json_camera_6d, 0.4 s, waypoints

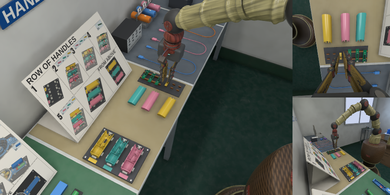R 86 -88 1089, -4 61 79, -89 -38 24, 15. Camera 864, 2 -62 -79
{"arm": {"position": [0.086, -0.088, 1.089], "rotation": [-0.448, 0.699, -0.558, -0.893, -0.379, 0.241], "gripper": 0.015}}

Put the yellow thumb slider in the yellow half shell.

{"arm": {"position": [0.091, -0.087, 1.099], "rotation": [-0.448, 0.696, -0.562, -0.894, -0.363, 0.263], "gripper": 0.015}}
